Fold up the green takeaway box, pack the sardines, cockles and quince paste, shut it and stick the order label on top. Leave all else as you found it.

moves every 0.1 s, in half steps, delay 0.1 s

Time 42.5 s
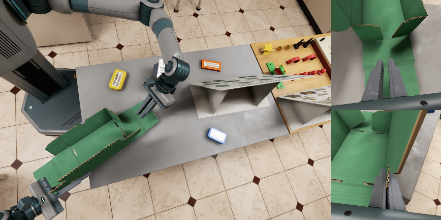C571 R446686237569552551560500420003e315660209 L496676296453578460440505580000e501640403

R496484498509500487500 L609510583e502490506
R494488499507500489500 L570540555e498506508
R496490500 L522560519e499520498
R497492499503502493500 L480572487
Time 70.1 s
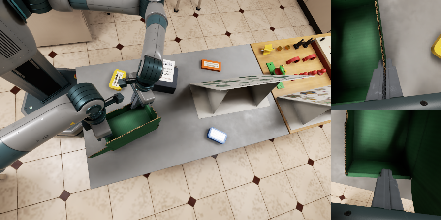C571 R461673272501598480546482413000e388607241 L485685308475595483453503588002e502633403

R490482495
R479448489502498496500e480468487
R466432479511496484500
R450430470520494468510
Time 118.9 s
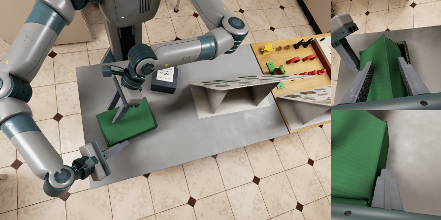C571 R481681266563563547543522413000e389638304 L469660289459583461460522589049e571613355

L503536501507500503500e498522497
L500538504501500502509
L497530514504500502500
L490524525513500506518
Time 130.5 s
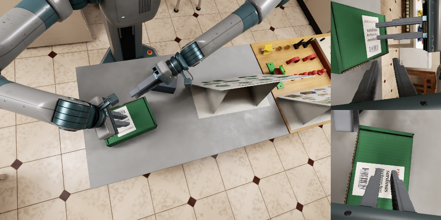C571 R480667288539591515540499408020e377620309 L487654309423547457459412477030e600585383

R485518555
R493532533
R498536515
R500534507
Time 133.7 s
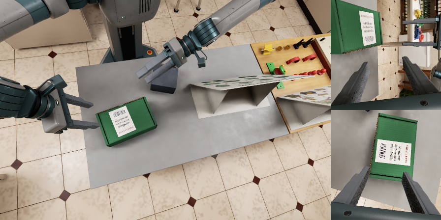C571 R455649286542590511539493408070e359616321 L495641321423547457459412477070e610578398

done
